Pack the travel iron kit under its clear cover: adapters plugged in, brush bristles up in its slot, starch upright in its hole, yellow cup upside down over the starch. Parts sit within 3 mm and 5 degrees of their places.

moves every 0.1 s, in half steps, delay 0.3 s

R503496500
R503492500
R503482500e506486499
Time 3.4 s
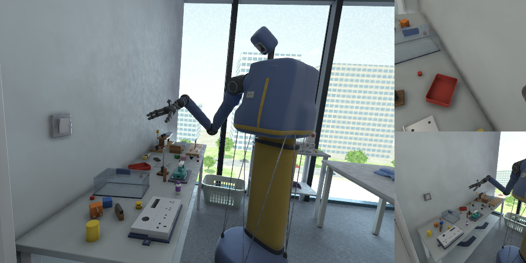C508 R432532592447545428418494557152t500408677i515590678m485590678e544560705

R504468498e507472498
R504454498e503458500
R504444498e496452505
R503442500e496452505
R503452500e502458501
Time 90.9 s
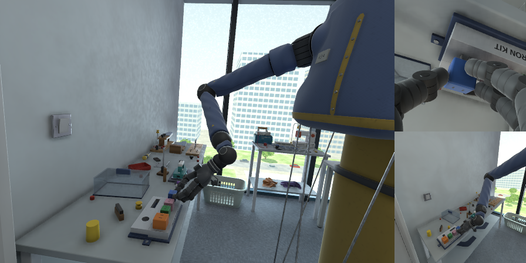C508 R489596440428569503513518402025t500474677i515515676m485529678e517483546

R502466497i500506501m500510500
R501458498i500503501m500501500
R499460504497500500500m500495500
R495464506491498498500m500493500
R483480515482498497500i500501500
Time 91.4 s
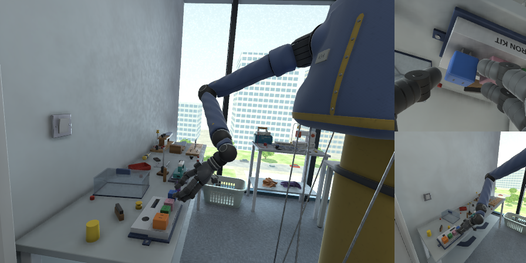C508 R489592440428569503513518402046t500466677i515530678m485538678e519484549

R476496525474500495500
R469502527469500491500e546468571
R472508529469500491500
R479508527473500492500
R484502518481498495500
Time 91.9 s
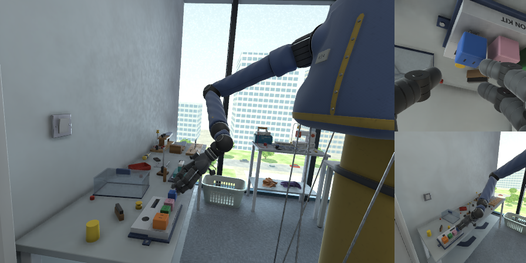C508 R485586443430571494514506401044t500466677i515532678m485533678e527480561

R492500507490498497500
hold
R501498498
hold
hold
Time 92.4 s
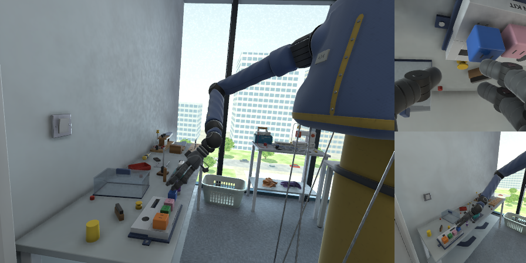C508 R480588448434573480514486402044t500466677i515532678m485533678e536477573

hold
R503502500500502500500
R504508498
R502514497
R501520498
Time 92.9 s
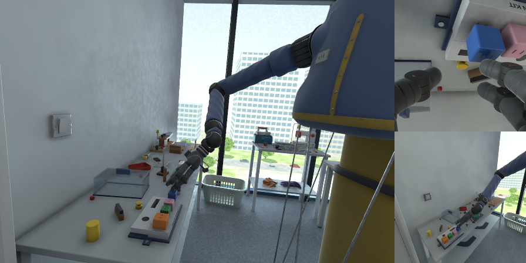C508 R480588448434573479514485402044t500466677i515532678m485533678e536477573

R502526501
R502528501
R504530501
R507532500i500501502
R504528505i500501503
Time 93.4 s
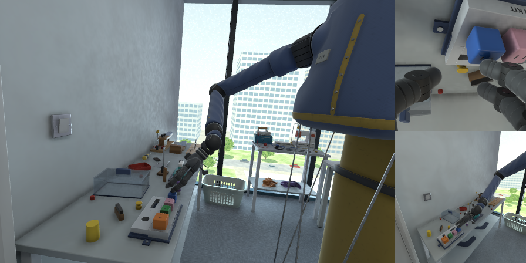C508 R479591448434572479513483402044t500466677i515532677m485533678e536479573

R505528506
R504526501i500501504
R502526491
R502526494i500501504
R503526502i500503505
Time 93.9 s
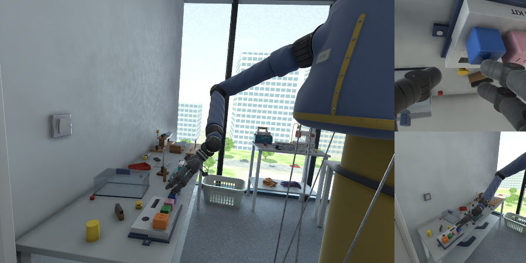C508 R480592449434572477513481403044t500466677i515532676m485533678e537479573

R504516505i500505505
R505506504i500505505e490498493
R503506500
R501506498509500502500i500504503
hold
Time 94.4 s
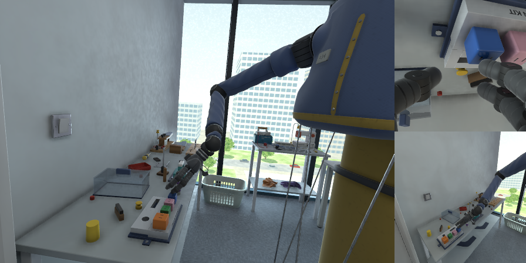C508 R480592448435572477513481403043t500466677i515531678m485533678e538479573

hold
R501488498503500500500i500504502
R503470500500500500500
R501458498i500500499
R503462500i500498497
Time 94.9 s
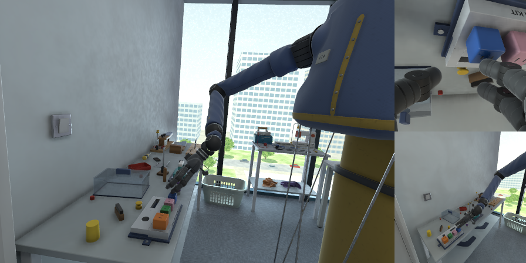C508 R480591449434572479513483402044t500466677i515532680m485533678e536479573

R502474497i500497497
hold
hold
hold
hold
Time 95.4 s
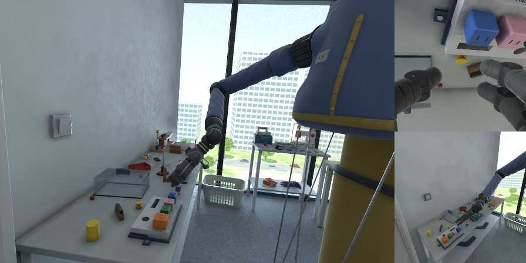C508 R480584449434572478513483402044t500466677i515532678m485533678e538475576

R489498489503498502500t500496499i500504500m500504500e485496486
R467498477508496503500t500488499i500513500m500512500
R439498461514494501500t500486500i500515500m500515500
R418498452520490500500m500511500
R407494447519488495500e432496428
R406494448518486486500t500498500e430490424
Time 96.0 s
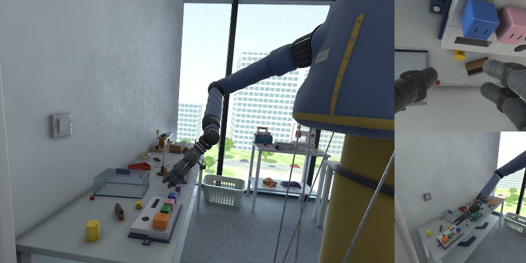C508 R475584446434572480515487402058t500459676i515539678m485539678e534475572

R411494452516484479500e433484420
R414496454514484473500e432478415
R420502459511484466500
R430512464510484465500
R440522469507486465500
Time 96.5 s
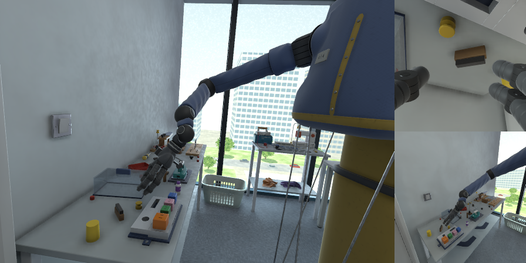C508 R451584432444581483528500404073t500451677i515547678m485547678e518474553

R448526473506486466500
R463524479504488472500
R477516485501492483500
R489506491
R497500498501500498500
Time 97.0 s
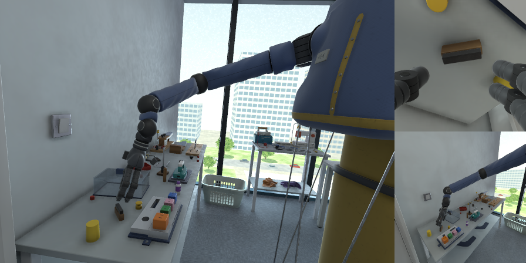C508 R435589424471594483540496408074t500451677i515547678m485547678e504471531

hold
hold
R502508497500498500500
R502520497e499508489
R502530497500496500500
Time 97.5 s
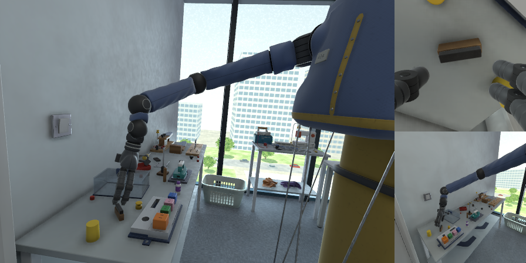C508 R432592422480596483542493410074t500451677i515547678m485547678e501471524

R499534494500496500500
R500536497
R500530497500498500500
R502520497
R502512497
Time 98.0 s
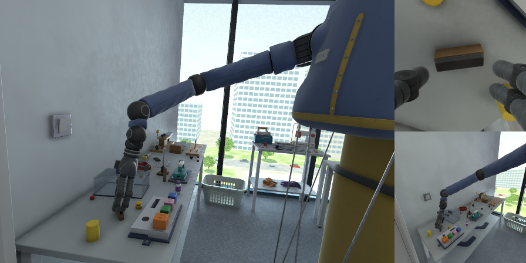C508 R432599422481597482545492411074t500451677i515547678m485547678e501473522

R502504497
hold
hold
hold
Rt500508500i500492500m500492500
